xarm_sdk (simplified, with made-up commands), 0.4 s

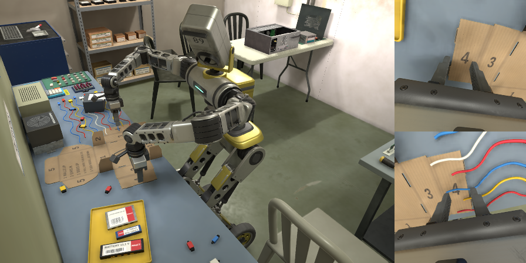R 428 -285 39, 0 11 -99, -6 -99 -11, 40. L 454 143 39, -1 -10 -99, -6 -99 10, 41. Base. Camera 654 1000 815, -39 -73 -56, -89 46 1
right.set_servo_cartesian([427.6, -284.8, 39.1, -173.8, 0.1, -3.7])
right.set_gripper_position(308)
left.set_servo_cartesian([454.4, 143.0, 39.2, 174.0, 0.0, -3.4])
left.set_gripper_position(314)
base.move(0.0, 0.0, 0.0)

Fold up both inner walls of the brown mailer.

right.set_servo_cartesian([428.4, -284.5, 20.1, -173.7, 0.0, -3.7])
left.set_servo_cartesian([455.5, 143.1, 20.5, 174.0, -0.1, -3.4])
